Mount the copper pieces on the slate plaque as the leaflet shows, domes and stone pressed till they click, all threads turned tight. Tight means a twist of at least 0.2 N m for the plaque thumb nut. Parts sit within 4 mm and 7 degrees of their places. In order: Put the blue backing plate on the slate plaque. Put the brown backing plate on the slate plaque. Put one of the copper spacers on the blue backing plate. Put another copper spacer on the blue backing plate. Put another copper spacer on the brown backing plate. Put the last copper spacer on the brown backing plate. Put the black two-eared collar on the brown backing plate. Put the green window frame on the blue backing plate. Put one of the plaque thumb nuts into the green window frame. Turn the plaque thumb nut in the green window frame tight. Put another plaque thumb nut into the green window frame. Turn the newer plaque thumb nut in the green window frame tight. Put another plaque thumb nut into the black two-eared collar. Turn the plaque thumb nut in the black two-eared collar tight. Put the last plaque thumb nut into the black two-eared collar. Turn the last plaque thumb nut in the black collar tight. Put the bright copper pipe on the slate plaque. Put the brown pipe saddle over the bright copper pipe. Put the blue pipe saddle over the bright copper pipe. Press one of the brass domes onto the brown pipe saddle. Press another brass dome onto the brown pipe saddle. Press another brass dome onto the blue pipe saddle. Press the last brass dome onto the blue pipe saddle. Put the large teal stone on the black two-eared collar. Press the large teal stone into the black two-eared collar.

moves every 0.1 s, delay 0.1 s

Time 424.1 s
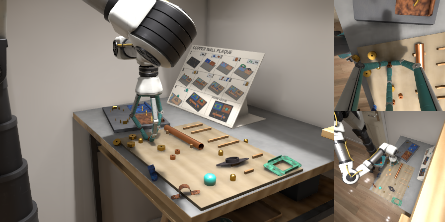C516 R487594491500600500599500487011t500488699i510506699m489506699e499506402

R498493500i488493495m513493495
R498482501
R497472512m512492495
R494467530500501500500i488492495e508499526
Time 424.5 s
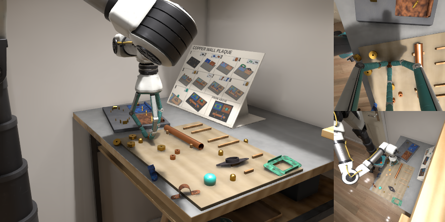C516 R487590491500600500599500487010t500489699i510506699m490507699e499506402

R491470550e507507546
R489478565499502500500e503514563
R487487573e497518572
R486493577500502499500e493516575
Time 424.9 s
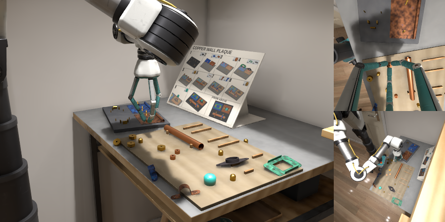C516 R484581511500600500599500485010t500489699i510506699m490506699e501509422

R486496578
R486498578501502499500
R486498579
R486499578
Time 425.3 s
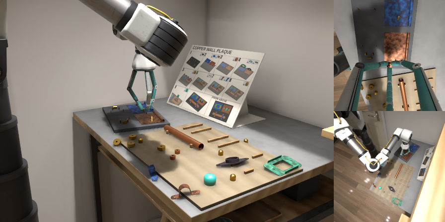C516 R480581535500600500599500483010t500489699i510506699m490506699e497513442

R487500575501501499500
R487503569e475491564
R489506556501501499500
R493509539
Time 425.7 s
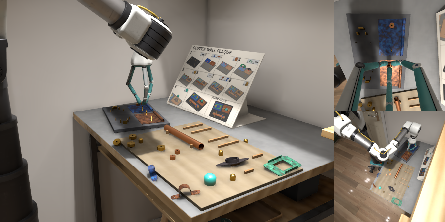C516 R475582562500600499598500482010t500489699i510506699m490506699e486511471

R496510521
R498507508501500500500
hold
hold
